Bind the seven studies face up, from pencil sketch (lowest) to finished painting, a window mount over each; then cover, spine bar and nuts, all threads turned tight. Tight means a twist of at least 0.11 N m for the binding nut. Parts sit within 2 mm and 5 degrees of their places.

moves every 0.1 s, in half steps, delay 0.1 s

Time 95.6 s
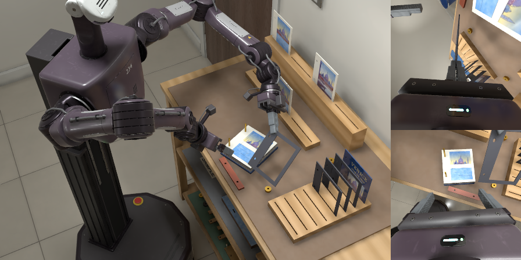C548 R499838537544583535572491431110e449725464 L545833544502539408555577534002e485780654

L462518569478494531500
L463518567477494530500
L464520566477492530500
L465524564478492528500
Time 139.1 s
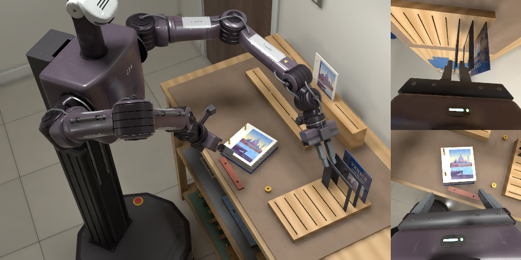C548 R499838537544583535572491431110e449725464 L586836510530570436591500542014e513771608

hold
hold
L496488499
L496472499
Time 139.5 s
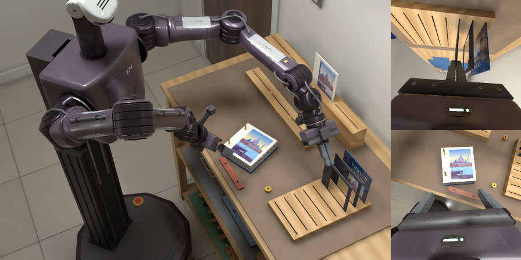C548 R499838537544583535572491431110e449725464 L586836510530570436591500542002e513771608

L497454500
L497444500
L488448506497498508500
L473468522488496519500
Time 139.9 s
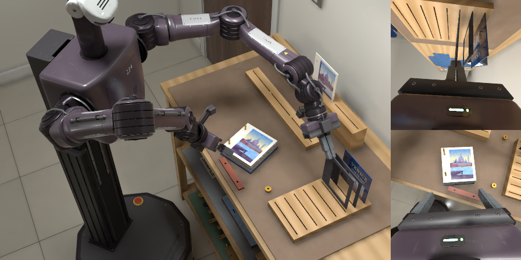C548 R499838537544583535572491431110e449725464 L586827510529570435591501542002e514768610

L459486539479494527500e491508551
L449494549477492530500
L444496555477492530500
L439500559478494531500
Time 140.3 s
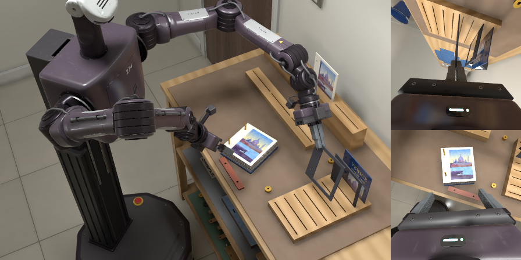C548 R499838537544583535572491431110e449725464 L578824519520565427586525545002e510769621

L438502561477494530500
L438506561477494530500
L438510563478494531500
L437512565478494531500
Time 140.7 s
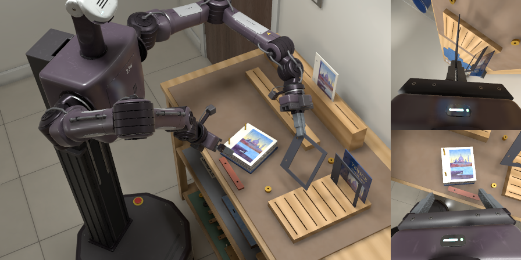C548 R499838537544583535572491431110e449725464 L564825533509555417574552543002e501773639

L437514565477494530500
L440516565477494530500
L441518563477494530500
L442522561477492530500
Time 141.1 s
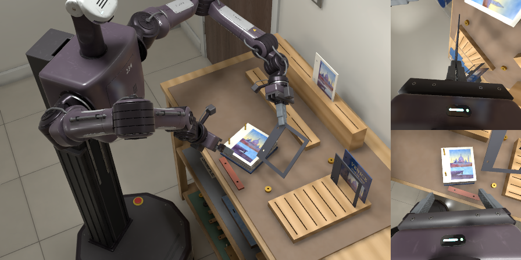C548 R499838537544583535572491431110e449725464 L552829548503541409557574535002e489774653

L443526560478492531500
L445528558478494531500
L449530556477494530500
L453534554477492530500
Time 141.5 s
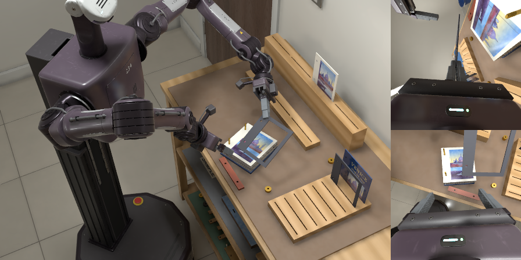C548 R499838537544583535572491431110e449725464 L540835561500526403535590524002e480771660

L456536550478492528500
L459540547478492528500
L466540537479494527500
L477538523483496522500e512552481
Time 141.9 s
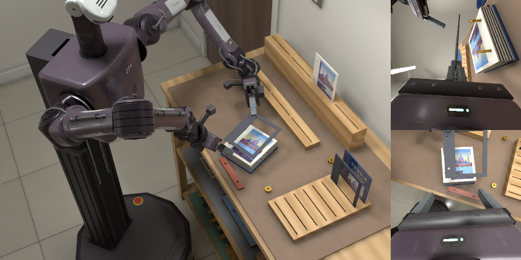C548 R499838537544583535572491431110e449725464 L531844573501510400512599510002e477773661

L487532510489496514500e513546480
L494524501494498505500
L496516499
L497508498
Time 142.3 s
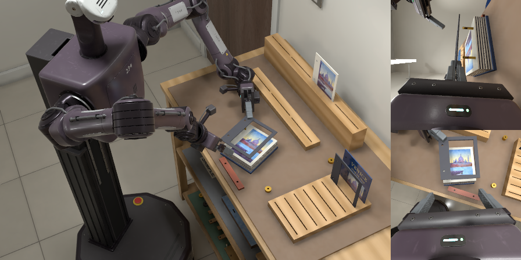C548 R499838537544583535572491431110e449725464 L528851575503502400503600502002e479782658

L498502499
hold
L498498499
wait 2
L498500499500498500500
L498502499
